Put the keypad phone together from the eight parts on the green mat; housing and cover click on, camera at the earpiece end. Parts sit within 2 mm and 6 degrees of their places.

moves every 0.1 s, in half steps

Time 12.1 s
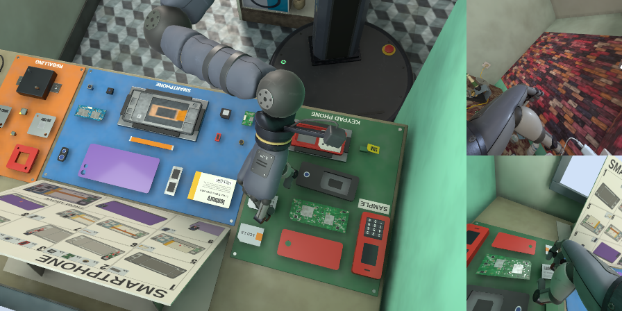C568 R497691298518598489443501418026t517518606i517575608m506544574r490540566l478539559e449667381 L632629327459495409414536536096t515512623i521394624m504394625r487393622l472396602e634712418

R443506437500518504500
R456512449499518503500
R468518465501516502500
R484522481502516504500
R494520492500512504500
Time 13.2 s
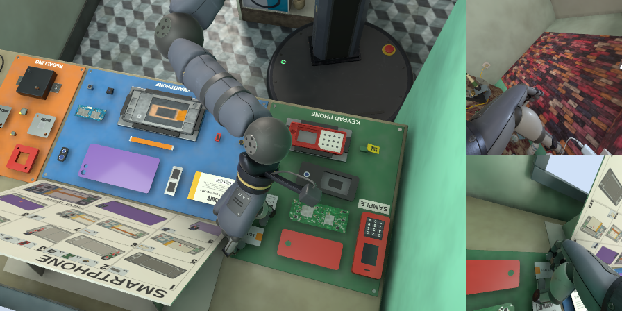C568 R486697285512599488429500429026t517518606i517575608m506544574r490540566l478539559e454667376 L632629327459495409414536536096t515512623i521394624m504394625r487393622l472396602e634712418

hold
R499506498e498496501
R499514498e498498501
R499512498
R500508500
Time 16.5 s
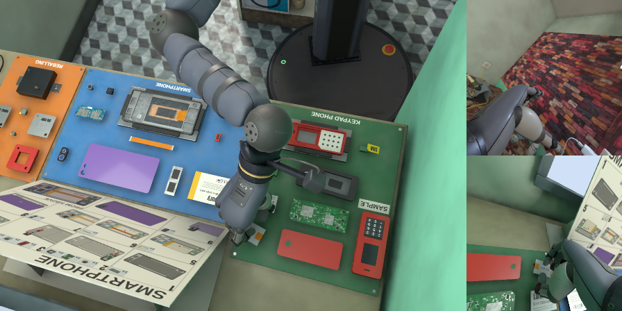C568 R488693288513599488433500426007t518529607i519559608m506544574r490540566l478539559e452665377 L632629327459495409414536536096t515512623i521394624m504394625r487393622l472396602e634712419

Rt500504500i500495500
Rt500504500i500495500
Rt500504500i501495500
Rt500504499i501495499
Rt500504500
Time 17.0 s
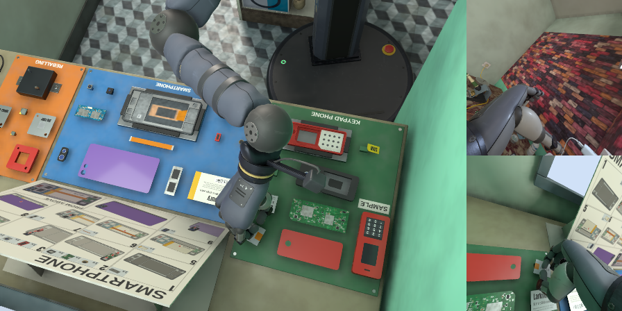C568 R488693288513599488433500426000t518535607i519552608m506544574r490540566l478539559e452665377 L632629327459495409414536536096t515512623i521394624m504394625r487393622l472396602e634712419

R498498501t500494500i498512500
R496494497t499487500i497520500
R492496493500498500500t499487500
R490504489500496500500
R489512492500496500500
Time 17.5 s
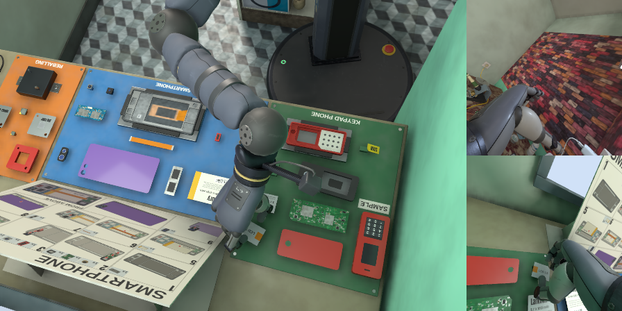C568 R486693287513599489434500425019t517523607i517571608m506544575r490540566l478539559e452665377 L632629327459495409414536536096t515512623i521394624m504394625r487393622l472396602e634712419

R494518497500494500500
R497518499t500499500
R499514498
R502508499
hold
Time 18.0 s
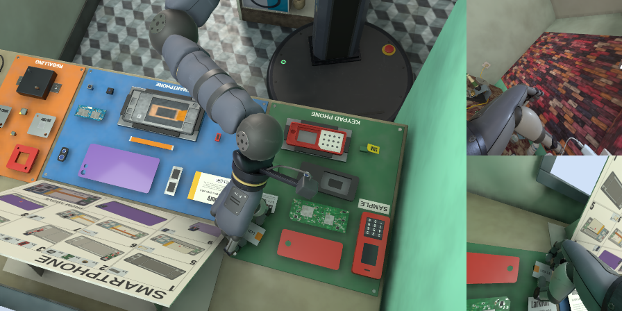C568 R486697286513599489436500423020t517522607i517571608m506544575r490540566l478539559e452666378 L632629327459495409414536536096t515512623i521394624m504394625r487393622l472396602e634712419

hold
hold
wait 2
R498508501
R498514501
R498512501
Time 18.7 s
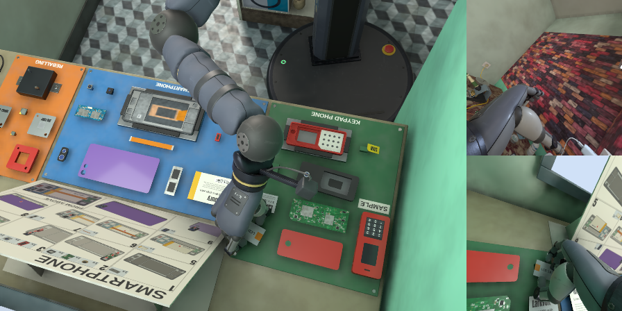C568 R485699287513599489436500423020t517522607i517571608m506544575r490540566l478539559e452667378 L632629327459495409414536536096t515512623i521394624m504394625r487393622l472396602e634712419

R500506500
hold
hold
hold
Rt501505500i501495500
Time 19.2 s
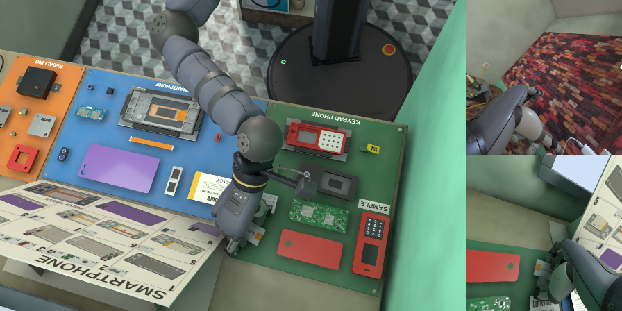C568 R485699286513599489436500423020t517522607i517571608m506544575r490540566l478539559e452667378 L632629327459495409414536536096t515512623i521394624m504394625r487393622l472396602e634712419

hold
Rt500505500i500495500
Rt499499499i500499499
R500502500t499501499i500497498m500500498r500500498l501500499
Rm500500497r500500497l501500498
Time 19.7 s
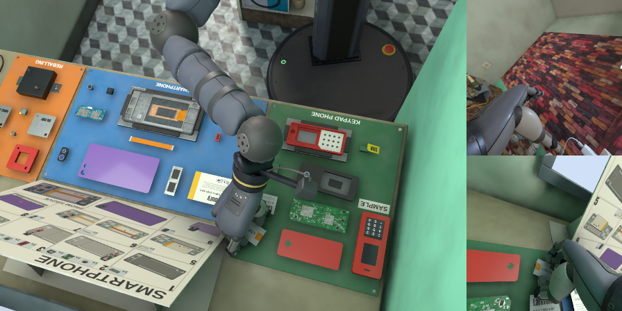C568 R485699286513599489436500423017t517523607i517568608m506544574r490540565l479539559e452667378 L632629327459495409414536536096t515512623i521394624m504394625r487393622l472396602e634712419

Rm500500497l501500497
Rt500502499m500500497r500500497
Rm500500497r500501498l500501498
Rm500500497
hold
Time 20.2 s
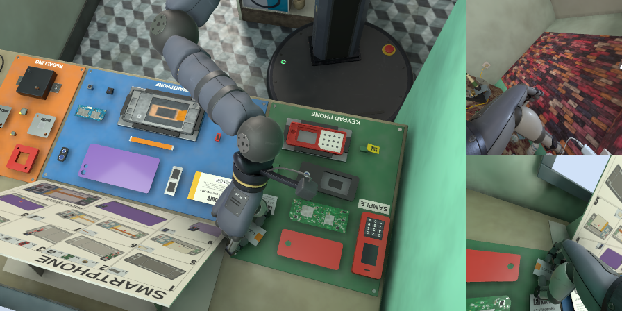C568 R485699287513599489436500423017t517524607i517569608m506544569r490541562l479540556e452667378 L632629327459495409414536536096t515512623i521394624m504394625r487393622l472396602e634712419

R500498500
R500492500
R501484502500496500500
R501474502500492500500
R509470513500490500500
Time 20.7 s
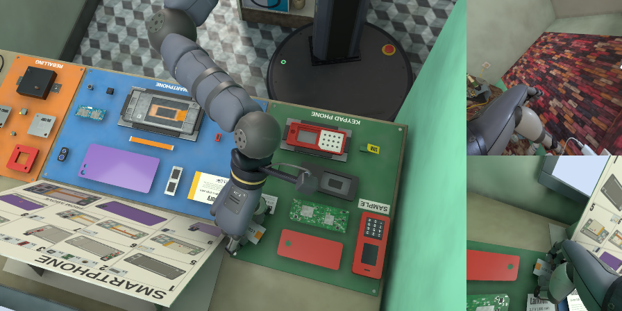C568 R486695287513599489439500421017t517524607i517569608m506544568r490541561l479540555e451666378 L632629327459495409414536536096t515512623i521394624m504394625r487393622l472396602e634712419

R520470535500488500500
R532478553500488500500
R541490567500490500500
R545498574500490500500e479500520
R545500574503488501500e481502519
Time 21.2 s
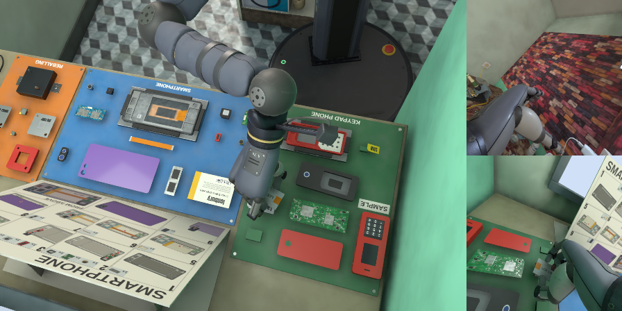C568 R496691303514599490447499415017t517524607i517569608m506544568r490541561l479540555e446666383 L632629327459495409414536536096t515512623i521394624m504394625r487393622l472396602e634712419

R545500574503488501500e488506515
R546500575502488499500
R546500575502490499500
R545500574500490500500
R542504568501488502500
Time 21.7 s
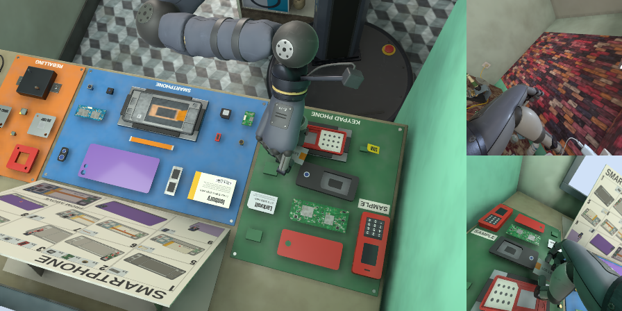C568 R508691324515599492457499410017t517524607i517569608m506544568r490541561l479540555e444668387 L632629327459495409414536536096t515512623i521394624m504394625r487393622l472396602e634712419

R537510559503488501500
R530516545502488499500
R517522529502488499500
R508522516502490499500
R504518507500494500500
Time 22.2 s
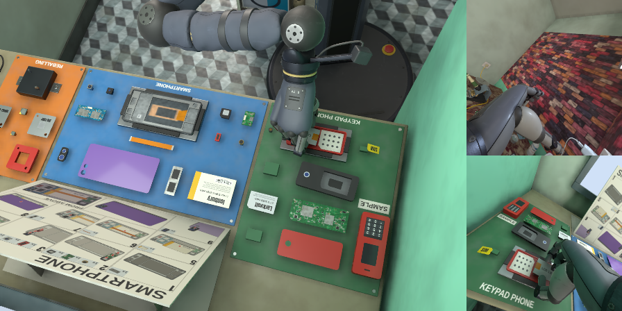C568 R514696333515599495466500406017t517524607i517569608m506544568r490541561l479540555e443671389 L632629327459495409414536536096t515512623i521394624m504394625r487393622l472396602e634712419

R501512502500496500500
hold
R500502500
hold
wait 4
R500500500500494500500
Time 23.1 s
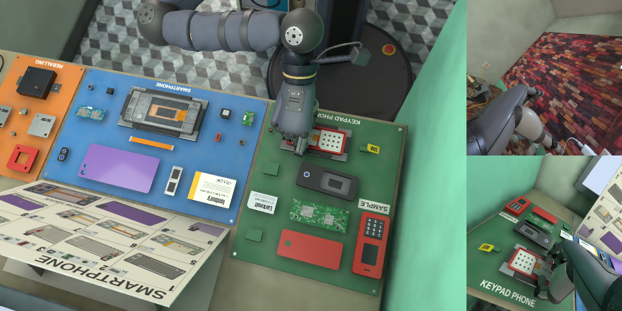C568 R514698333515599495467500406017t517524607i517569608m506544568r490541561l479540555e443672390 L632629327459495409414536536096t515512623i521394624m504394625r487393622l472396602e634712419

R502500499500488500500
R500500500500490500500
Re494490501
hold
hold
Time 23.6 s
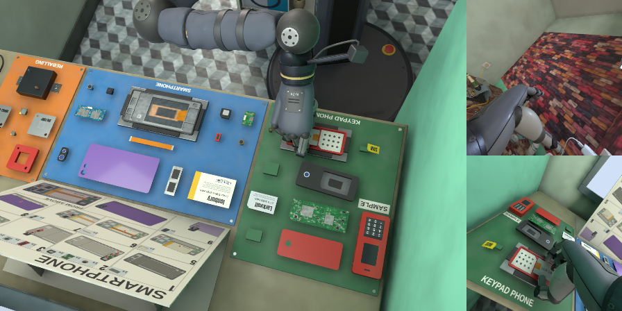C568 R514698333516599496473500404017t517524606i517569608m506544568r490541561l479540555e441670391 L632629327459495409414536536096t515512623i521394624m504394625r487393622l472396602e634712418

hold
R500498500
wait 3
Ri500498500
Rt499500500i500499500
Rt500498500i500502500
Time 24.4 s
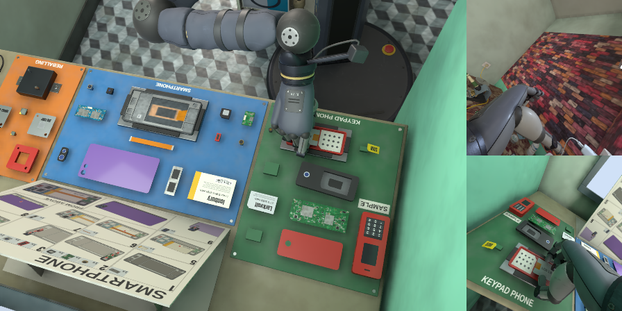C568 R514697333516599496473500404017t517524606i517569608m506544568r490541561l479540555e441670391 L632629327459495409414536536096t515512623i521394624m504394625r487393622l472396602e634712418

hold
Ri500503500
Rm500500503r500500502l500500502
Rm500500504l500499503
Rm500500505
Rr500500502l500499502
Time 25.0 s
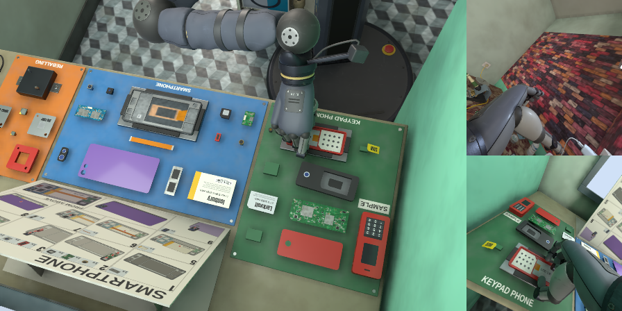C568 R514697333516599496473500404020t517522606i517572608m506544572r490541563l479539558e441670391 L632629327459495409414536536096t515512623i521394624m504394625r487393622l472396602e634712418

hold
Rm500500501r500500502l500500501
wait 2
R501494502t500505500i500495500
R498488501
R488482504499500498500i500495500
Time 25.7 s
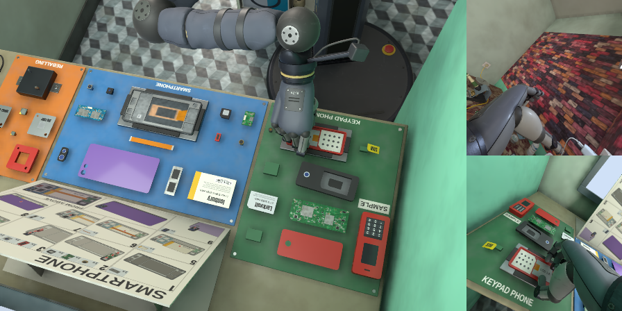C568 R514696333516599496473500404016t517525607i517568608m506544574r490541566l478539559e441670391 L632629327459495409414536536096t515512623i521394624m504394625r487393622l472396602e634712418

R473480509498500496500i500495500
R456484516497500495500t500501500i501495500
R444494522499500494500t500501500
R439502522499500494500t500503500
R445508519499502494500t500504500
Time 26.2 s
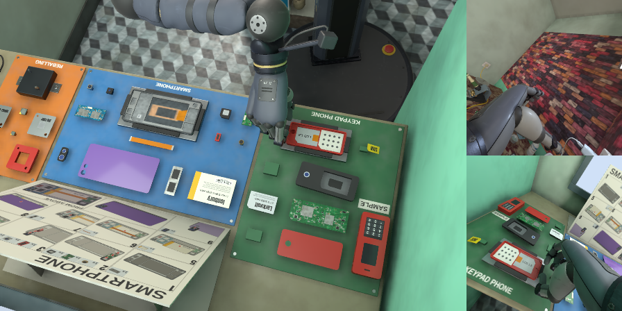C568 R502693338520598494473500404010t517528607i518563608m506544574r490541566l478539559e430662404 L632629327459495409414536536096t515512623i521394624m504394625r487393622l472396602e634712419

R460514514t500500499i500498499
R477518507498500496500t500501499i500497499m500500498r500500498l501500498
R490514503498500496500t501499500i500499500m500500501r500499500l501500500
R498510501t501502500i500498500m500500498r500500499l500500499
Ri499501500m500500501r500500502l500500501
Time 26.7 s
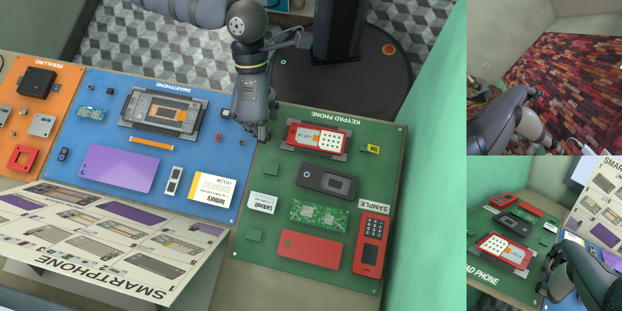C568 R496697340523597493472500404007t518530606i518561608m506543574r491540565l479539559e424657412 L632629327459495409414536536096t515512623i521394624m504394625r487393622l472396602e634712419

Ri500501500l500500501
hold
hold
hold
R498504496
R497506495
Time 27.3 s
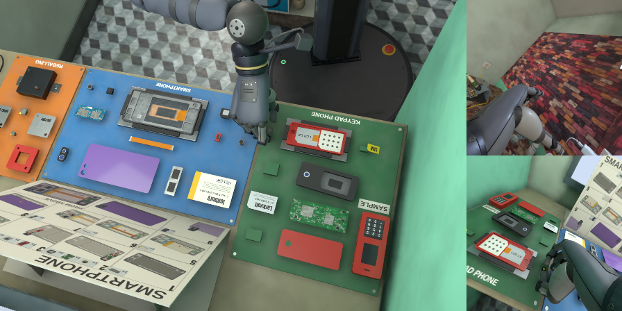C568 R496698339523597493472500404006t518532606i518562608m506543574r491541566l479539560e425658412 L632629327459495409414536536096t515512623i521394624m504394625r487393622l472396602e634712418

R497508495
R497510495
R498508496
R499506498
hold
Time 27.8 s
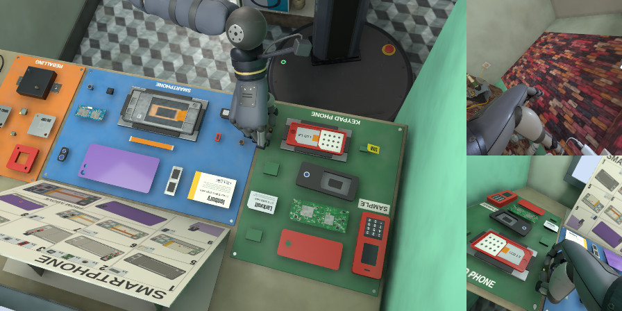C568 R496700338523597493472500404006t518532606i518562608m506543574r491541566l479539560e425658412 L632629327459495409414536536096t515512623i521394624m504394625r487393622l472396602e634712418

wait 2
Rt499504500i500495500
hold
Rt500504500
Ri500495500
Rt500502500i500495500
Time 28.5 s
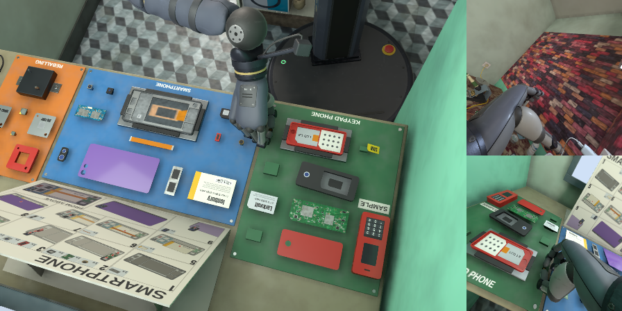C568 R496700338523597493472500404000t518536606i518557608m506543574r491541566l479539560e425658412 L632629327459495409414536536096t515512623i521394624m504394625r487393622l472396602e634712418

Rt500498501i501495500
Rt500499500i500499499r500500499
Rt500501499i500499498m500500498r499500497l500500498
Rt500504498i500498498m500500497
Rt500503499m500500497r500500497l500500497
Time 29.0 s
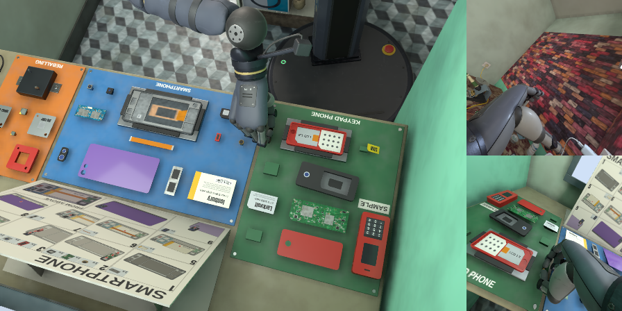C568 R496700338523597493472500404000t517535606i519555607m506544572r490541564l479539558e425658412 L632629327459495409414536536096t515512623i521394624m504394625r487393622l472396602e634712418

Rm500500497r500500497
Rm500500497l501501498
Rr500501498
R500498500l500501499
R500494500
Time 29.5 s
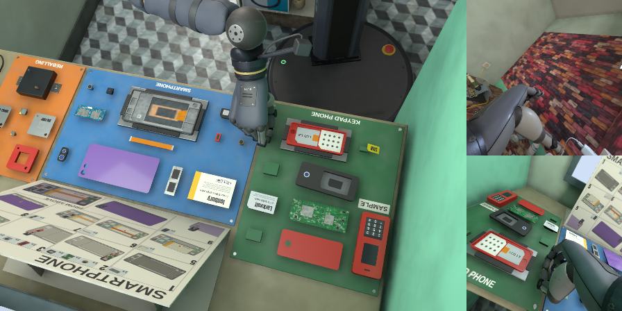C568 R496700338523597493472500404000t517535606i519554607m506544568r490541561l479540555e425658412 L632629327459495409414536536096t515512623i521394624m504394625r487393622l472396602e634712418

R502486499
R506476499
R521474498
R541482492
R549494490
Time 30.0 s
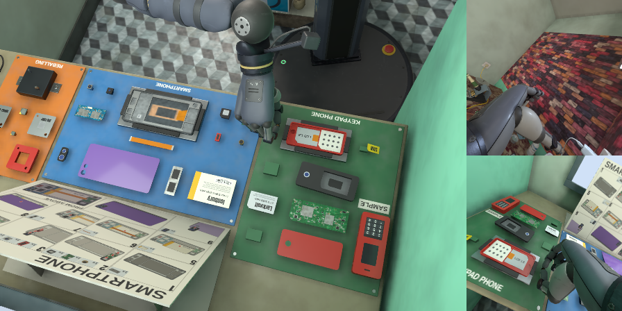C568 R500695338523597493472500404000t517535607i519554607m506544568r490541561l478540555e428661407 L632629328459495409414536536096t515512623i521394624m504394625r487393622l472396602e634712418

R541506492
R527512495
R512512498
R504510500
R500508500
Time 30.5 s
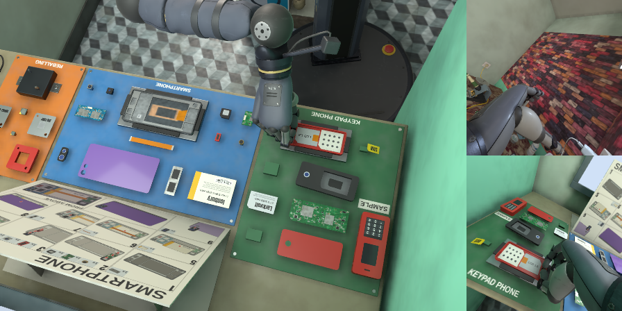C568 R507697336523597493472500404000t517535607i519554607m506544568r490541561l478540555e432667402 L632629327459495409414536536096t515512623i521394624m504394625r487393622l472396602e634712418

R500504500
hold
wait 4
R497500499
hold
hold
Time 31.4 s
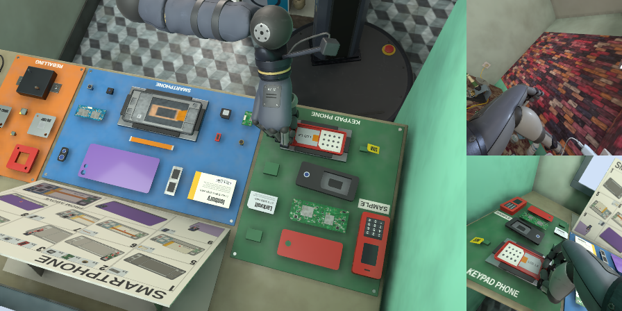C568 R507697336523597493472500404000t517535607i519554607m506544568r490541561l478540555e432667402 L632629327459495409414536536096t515512623i521394624m504394625r487393622l472396602e634712418

hold
Rt500502499i500499500
Rt500499500i500499500
Rt500498500i500502500
Rt500497500i500503500
Rt500496500i499505500
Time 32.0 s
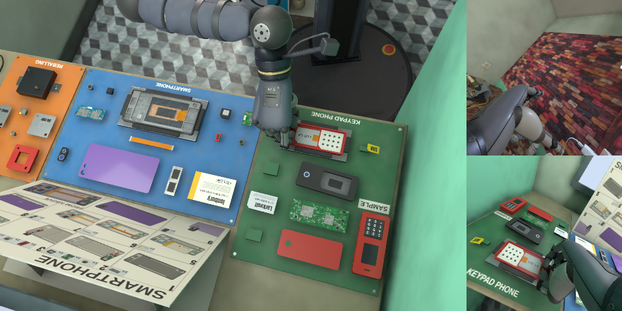C568 R507697336523597493472500404001t517534606i519555607m506544568r490541561l478540555e432667402 L632629327459495409414536536096t515512623i521394624m504394625r487393622l472396602e634712418

Rt500495500i499509500m500500502r500500502l500500502
Rt500497500r500499503l501499503
Rm500501503r500498503
Rm500500504r500499503l501499502
Rl500500502
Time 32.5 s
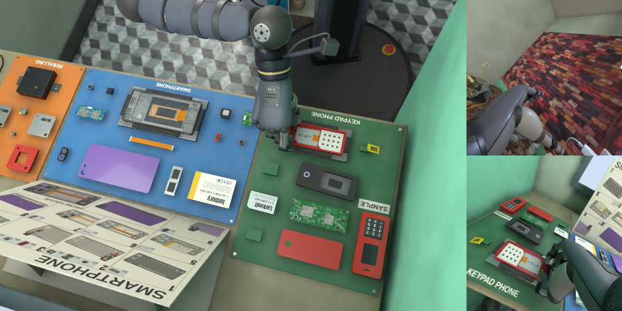C568 R507697336523597493472500404009t517530606i518564607m506544572r490540565l479539558e432667402 L632629327459495409414536536096t515512623i521394624m504394625r487393622l472396602e634712418

R500498500
R500492500m500500501r500500501l500500501
R500486500e499488494
R500482500
R500482500
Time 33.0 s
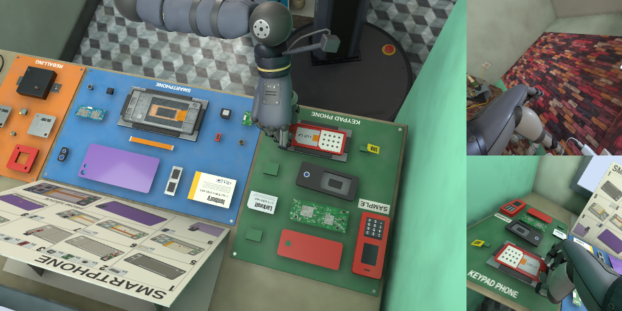C568 R507694336523597493472500404009t517530606i518564607m506543574r490540566l479539560e432665401 L632629327459495409414536536096t515512623i521394624m504394625r487393622l472396602e634712418

R500480500
R501482502
R500486500
R500492500
hold
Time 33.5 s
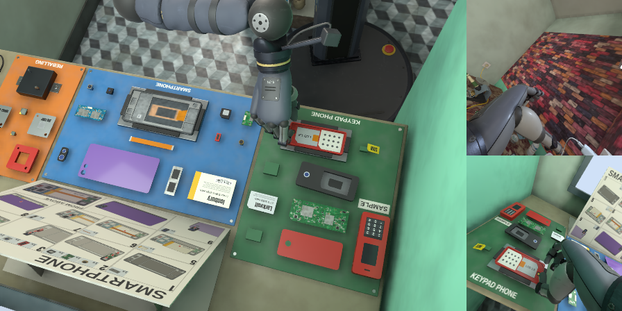C568 R507691336523597493472500404009t517530606i518564607m506543574r490540566l479539560e432664400 L632629327459495409414536536096t515512623i521394624m504394625r487393622l472396602e634712418

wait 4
Rt500499501i499501503
Rt501493509i498509511
Rt501479517i497525517
Rt501467516i498534514
Rt500467508i500528506
Rt498477501i501517499
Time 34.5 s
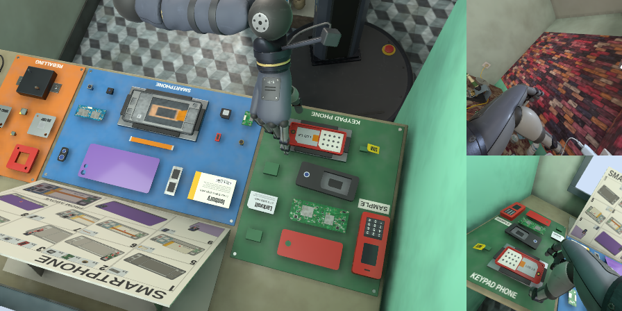C568 R507691336523597493472500404057t518499625i515599626m506543574r490540566l479539560e432664400 L632629327459495409414536536096t515512623i521394624m504394625r487393622l472396602e634712418

Rt497489498
hold
hold
R503494494t499510501i499492501
R505490484t500516501i500489501
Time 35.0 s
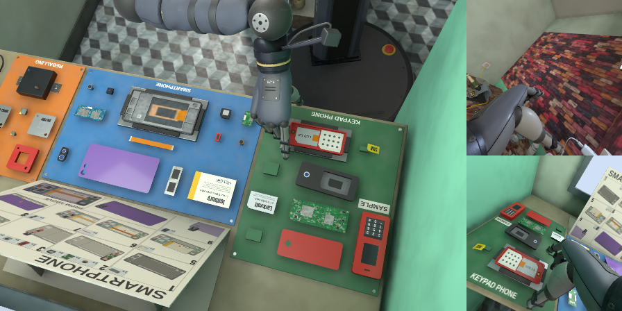C568 R507690336523597493472500404069t515490623i515603624m506543574r490540566l479539560e432664399 L632629327459495409414536536096t515512623i521394624m504394625r487393622l472396602e634712418

R508492467500500496500t500516501i500488501
R510494450498500492500t500513500i500487500
R512496435497500490500t500514500i500487500
R514500427497500490500t500508500i500488500
R517502424497500490500t500506500i500495500
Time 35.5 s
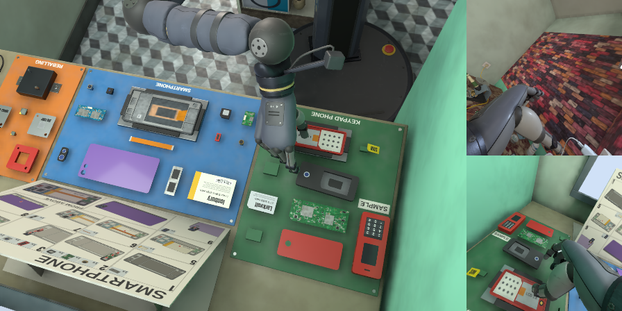C568 R509689323529595492472501404037t515511624i515584625m506543574r490540566l479539560e438667393 L632629327459495409414536536096t515512623i521394624m504394625r487393622l472396602e634712418

R517500424495500491500t500499500
R516500426495500491500t500504500i500496500m500500499r500500499l500500499
R516502426497502490500t500501500i500497500m500500501r500501500l501500500e531504468
R514504432496502488500t500502500i500497500m499500500l500500499
R513506442494500489500t500504500i500495500m500500498r500501498l500500498
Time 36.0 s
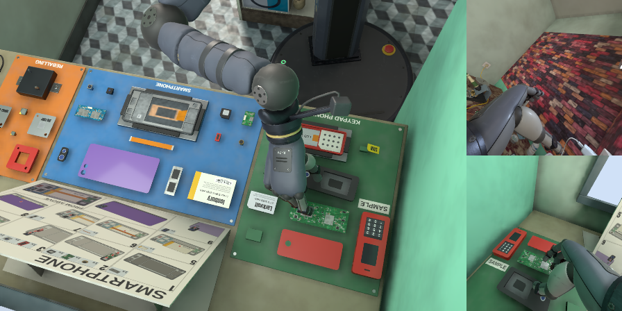C568 R515690301539592490472501404030t515515624i515578625m506543574r490540566l479539559e447669384 L632629327459495409414536536096t515512623i521394624m504394625r487393622l472396602e634712419

R508510458495500491500t500501500i499500500m500500501r500500501l500500501
R503514476496500493500i500501500m500500501l500500501
R502512490
R500508496499502498500
hold
